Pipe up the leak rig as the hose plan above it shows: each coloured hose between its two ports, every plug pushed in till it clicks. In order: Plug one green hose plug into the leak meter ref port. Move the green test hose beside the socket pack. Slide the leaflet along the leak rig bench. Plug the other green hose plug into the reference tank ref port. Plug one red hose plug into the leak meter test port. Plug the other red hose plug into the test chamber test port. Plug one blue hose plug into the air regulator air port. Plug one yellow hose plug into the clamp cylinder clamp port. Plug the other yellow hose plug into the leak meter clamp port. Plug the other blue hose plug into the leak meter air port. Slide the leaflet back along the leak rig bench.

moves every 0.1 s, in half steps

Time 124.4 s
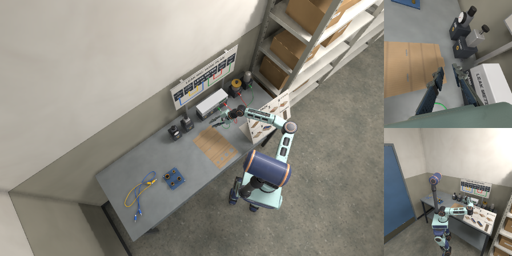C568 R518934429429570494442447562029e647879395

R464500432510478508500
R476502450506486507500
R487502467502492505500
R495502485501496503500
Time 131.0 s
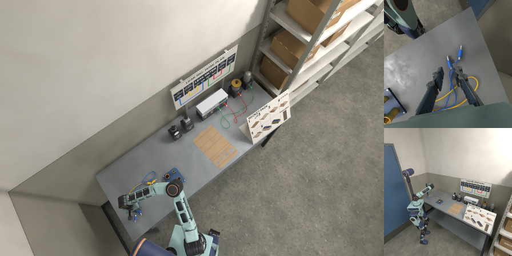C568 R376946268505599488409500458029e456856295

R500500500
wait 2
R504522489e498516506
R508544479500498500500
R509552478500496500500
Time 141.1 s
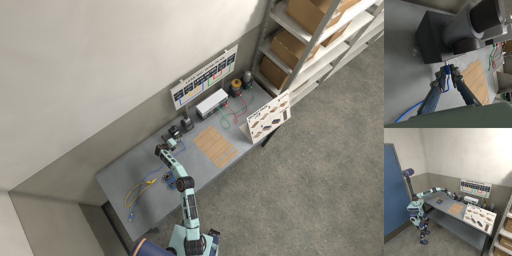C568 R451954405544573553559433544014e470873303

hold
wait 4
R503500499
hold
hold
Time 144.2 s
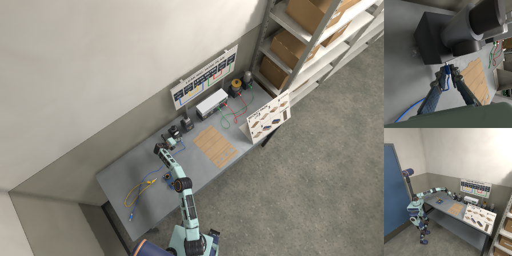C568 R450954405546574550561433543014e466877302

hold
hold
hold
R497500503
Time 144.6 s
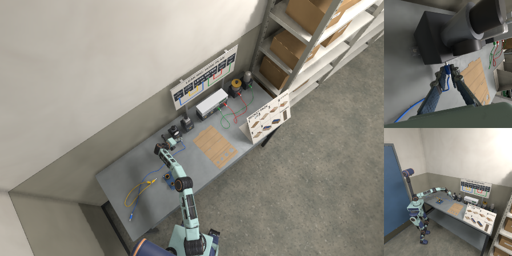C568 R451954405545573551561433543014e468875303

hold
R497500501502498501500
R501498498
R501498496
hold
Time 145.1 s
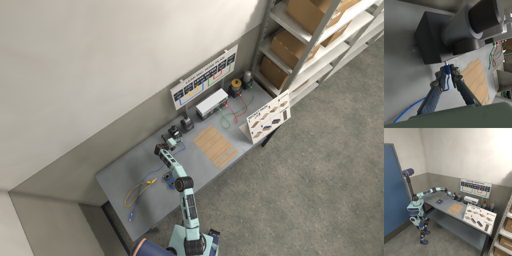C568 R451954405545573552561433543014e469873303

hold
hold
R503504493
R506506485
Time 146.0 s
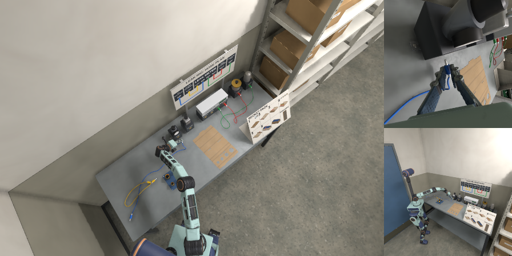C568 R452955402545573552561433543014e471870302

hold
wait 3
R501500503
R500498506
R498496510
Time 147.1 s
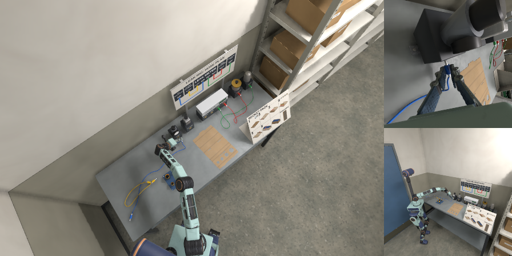C568 R451954405545573551561433543014e469873303

R494500510
R492500510
R491500513
R487500516
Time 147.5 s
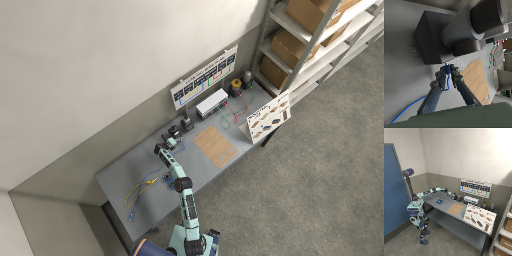C568 R451954406546574550561433543014e467876302

R499502502500500500500
R499502502502498501500
hold
hold
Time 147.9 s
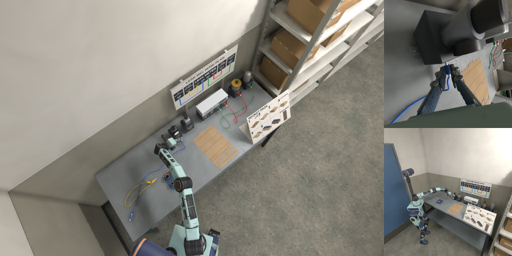C568 R451954406546573550561433543014e467875303

hold
hold
R498498499502498501500
R501498496
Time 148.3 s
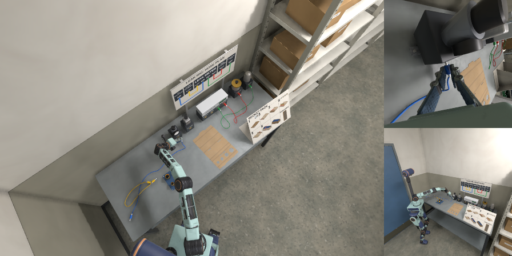C568 R451954405545573551560433543014e468874303

hold
hold
hold
R501504492
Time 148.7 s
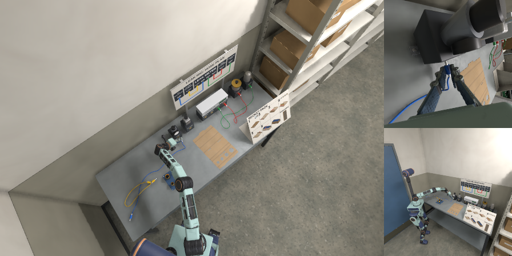C568 R451954405545573551561433543014e468873303

R504506484
R506504485
R504502491
hold
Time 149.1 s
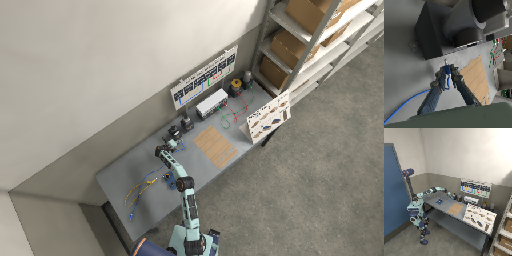C568 R452955402545573552560433543014e470871302

R501502498
hold
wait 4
R499498502
R500496506
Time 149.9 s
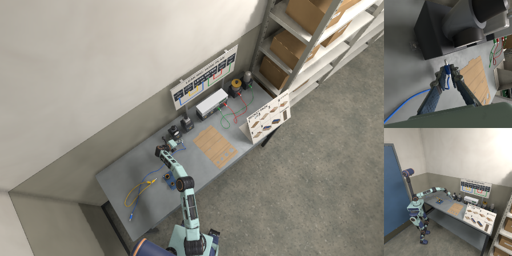C568 R452955403545573551560433543014e470871302

R499494508
R498494510
R496496511
R496498511
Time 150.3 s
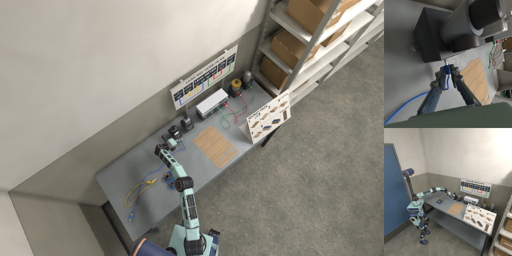C568 R451954405545573551561433543014e469872302

R494500510
R493500508
R493500508
R489500511
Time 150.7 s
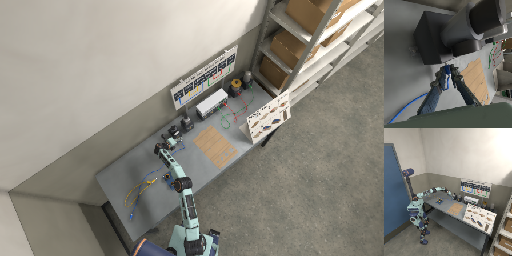C568 R451954406546573550561433543014e467875302

R488500515
R484500520
R499502502500500500500
R499502502504496501500
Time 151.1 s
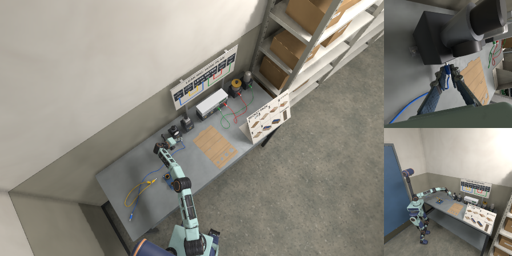C568 R451954406547573549561433542014e465876302

hold
hold
hold
hold
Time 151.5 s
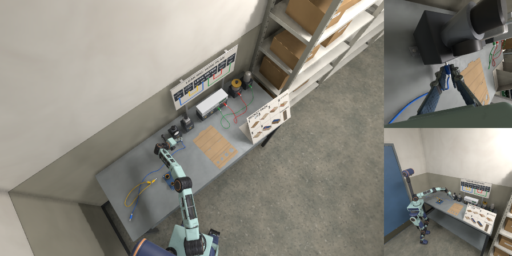C568 R451954406546573551560433543014e467874302

R498498499501498503500
R501498498
hold
R501500498
hold
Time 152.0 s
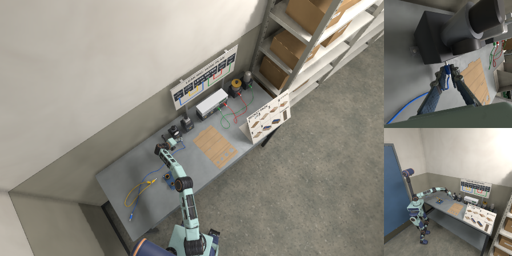C568 R451954405545573551561433543014e468873302

hold
R503498493500498500500
R506498485499498497500
R504496489499498497500
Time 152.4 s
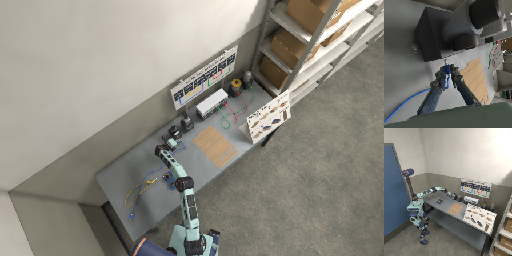C568 R451953403545573552559433544014e470870302

R501498496498500499500
hold
hold
hold
R497502503
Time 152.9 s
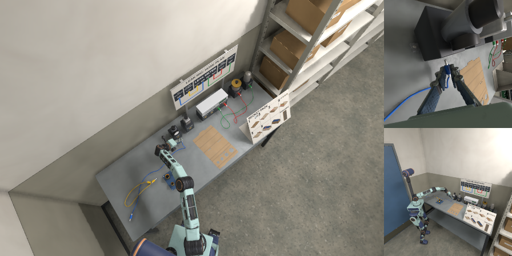C568 R451953403545573551560433544014e470870302

R495502509
R492500510
R492498510
R492498510
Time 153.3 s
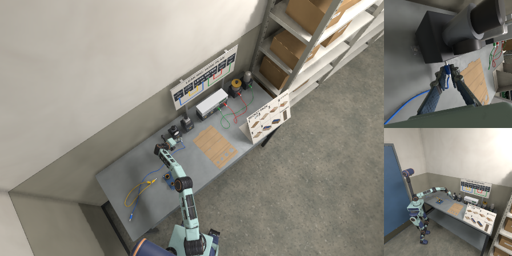C568 R450953405545573551560433544014e467873302

R494500510
R494500510
R494500510
R492500514
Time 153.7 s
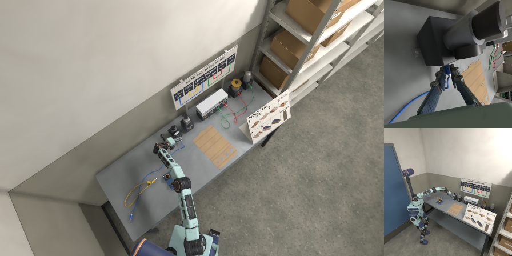C568 R449953406545574551560433544014e465875302

R492500514
R492500514
R490500515
R488500519
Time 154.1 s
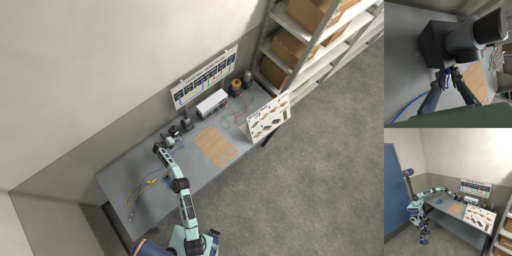C568 R448953408545574550560433545014e462879302

R488500519
R499502502500500500500
R501502503502498501500
hold
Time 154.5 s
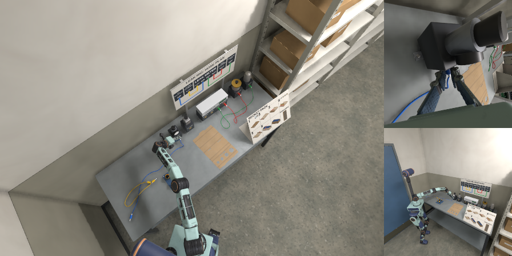C568 R448953408545574550559433545014e462878302

hold
hold
hold
R502500501502498501500
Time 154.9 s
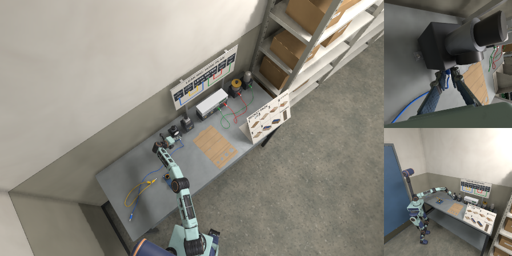C568 R448953408545574551559433545014e462878302

R503500497
hold
R503500497
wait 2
R500500500500500500500
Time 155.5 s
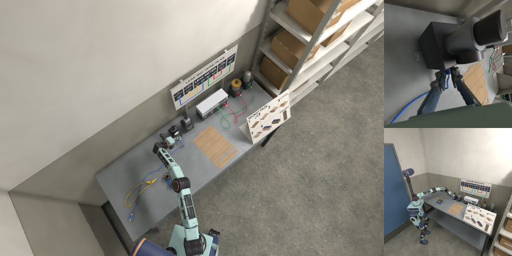C568 R448953408544573552559433545014e464876302

hold
hold
hold
R501500498500500500515
R501500498500500500513
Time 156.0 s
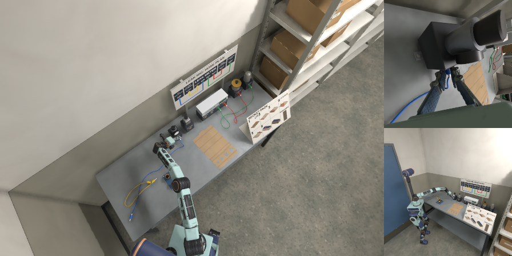C568 R448953408544573552559433545017e464876302

hold
hold
R501494492
R504480472500502500500
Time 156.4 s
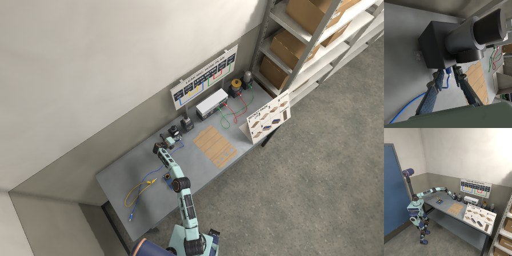C568 R448953407544573552559433545028e464875302

R507464449502504501500
R498454428506508502500
R480456417510516506500
R452472413518526509500e482452480
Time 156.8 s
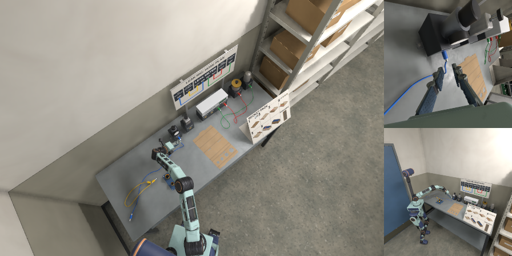C568 R448946396545572553562432539028e470858299

R431488407524534511500e455476483
R418500408525538512500e436496484
R414506407528538515500e429508485
R414510407530538518500
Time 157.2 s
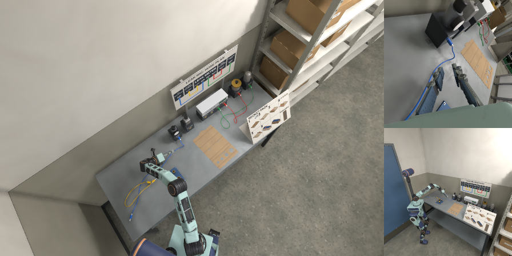C568 R430943373553565554576435505028e459854295

R418508406529538520500
R419506404528538522500
R425506405527538523500e440512477
R425504405529538526500e447514477
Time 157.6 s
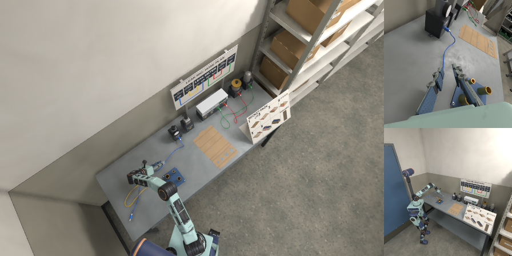C568 R415945355557563553581448474028e444856290

R431502407526536527500
R433502408525536529500
R436502411523536528500
R436504411521536529500e456510475
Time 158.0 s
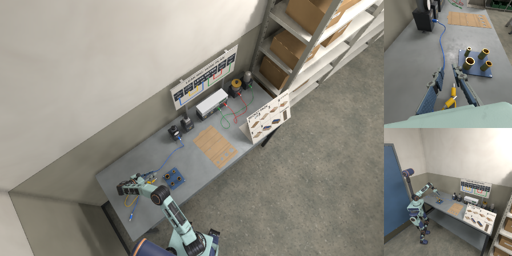C568 R398945332558565550577477441028e433857283

R438504416518534526500e462514477
R449504427515528523500
R460502442511520517500
R473502459506512511500
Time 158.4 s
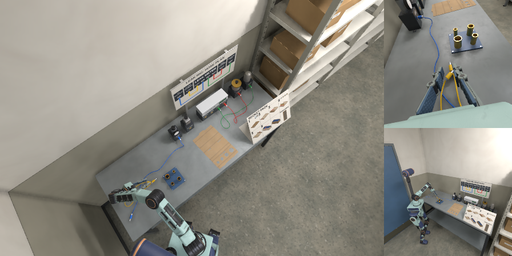C568 R387946316556569546565497424028e426859278

R483502476502506505500
R495502492499502502500
hold
hold
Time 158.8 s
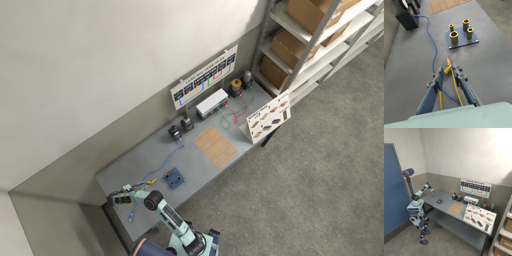C568 R385946313555570545563500423028e425859277

hold
hold
hold
R506494502494508504500
R513490505488518508500
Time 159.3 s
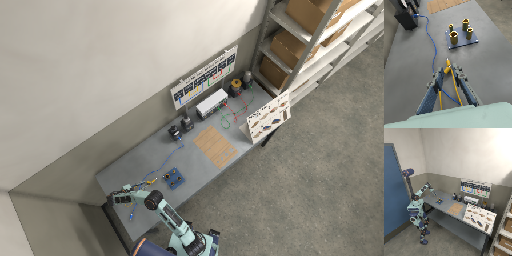C568 R385946313556571543562499421028e426859278

R518490509484526513500
R516490513480534518500
R512490518481540521500e536512533
R508492523483542521500
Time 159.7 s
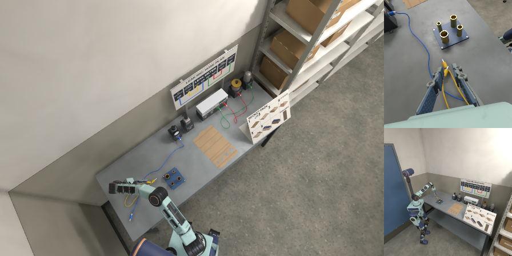C568 R388943316553582519541495409028e433859284

R503496525486544520500
R497496525490546520500
R493500519498544516500
R491504512506542513500
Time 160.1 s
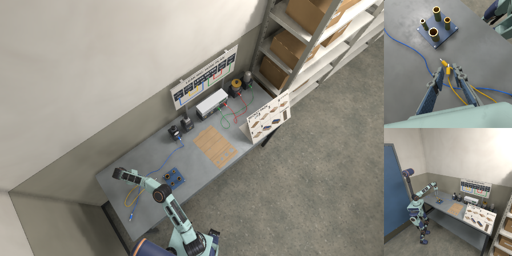C568 R388943321543590496510492401028e437863288

R490504505509534510500e504488500
R490502503510526506500
R493500502509520504500
R496502499507512503500
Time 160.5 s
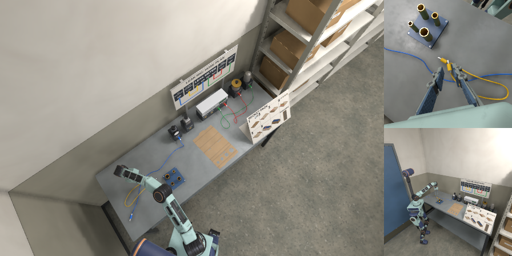C568 R386943321537593494488498401028e437861288

R498502499504506501500
hold
hold
hold
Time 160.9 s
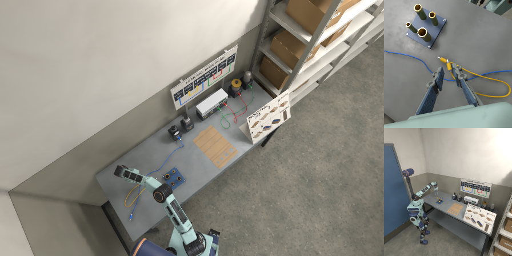C568 R386944321537593494485500401028e438860288

hold
R502518501
R503536499
R503548499
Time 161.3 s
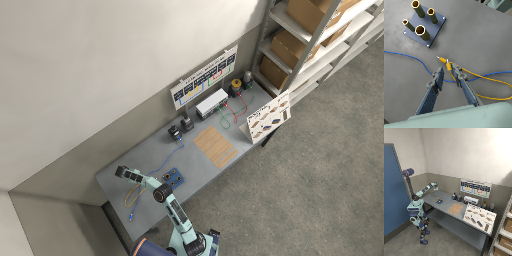C568 R386949321537593494485500401028e438862288

R503548497
R505544498
R504538500
R502530501
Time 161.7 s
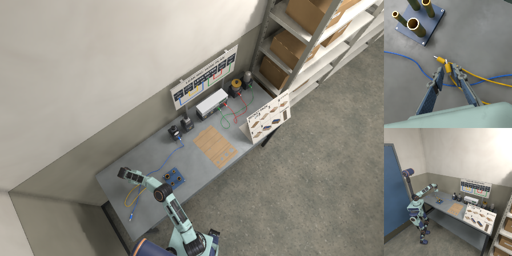C568 R387957321537593494486500401028e437865289

R502520501
R502508501
hold
hold
R500500500500500500472
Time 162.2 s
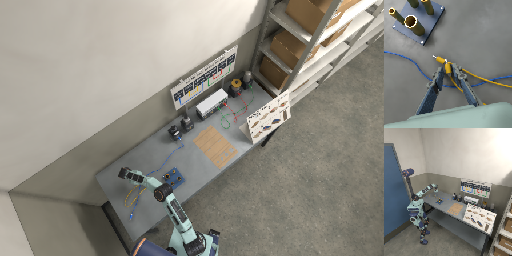C568 R387960321537593494486500401028e437866289

hold
hold
hold
hold
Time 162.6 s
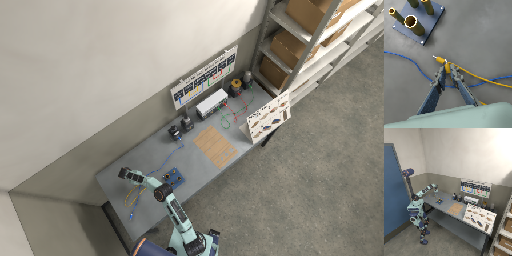C568 R388960321537593494486500401015e437866289

hold
hold
hold
Re508510507
R498500499e515520512
